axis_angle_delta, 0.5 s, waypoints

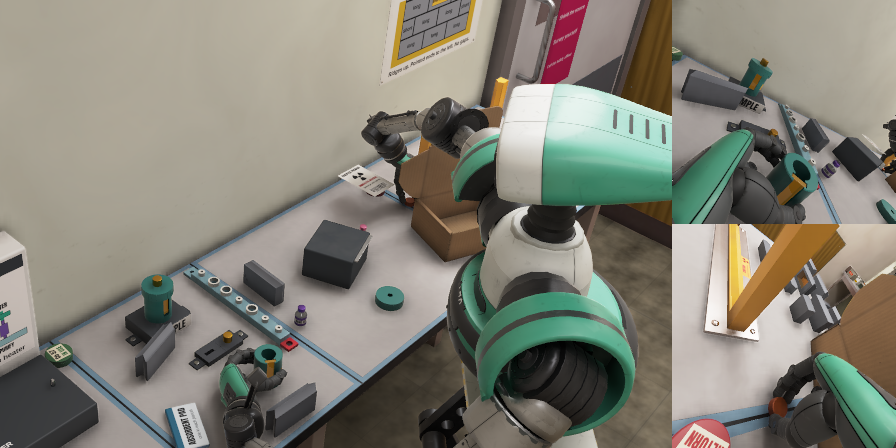R 95 -780 16, -3 10 -99, -97 -23 0, 18, tips 15 29 124, 24 61 125, 7 63 125, -10 40 65, -21 39 59. L 392 -150 39, -54 -78 -30, -82 57 0, 50, tips 16 -13 125, 23 -77 126, 6 -79 126, -10 -40 67, -22 -39 60. Base. Camera 345 1024 1220, -3 -81 -58, -100 -3 9

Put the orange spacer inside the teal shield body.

right position: 0.0 0.0 1.9; gripper: 0.2; thumb: 0.1 1.3 -0.4; index: -0.1 -0.5 -0.1; middle: -0.1 -0.6 -0.2; ring: 0.0 0.0 -0.5; little: 0.1 0.1 -0.4
left position: 0.0 0.0 0.0; gripper: 3.2; thumb: 0.0 -1.2 -0.1; index: 0.0 0.6 -0.1; middle: 0.0 0.6 -0.1; ring: 0.0 0.0 -0.3; little: 0.1 0.0 -0.2
base: 0.0 0.0 0.0
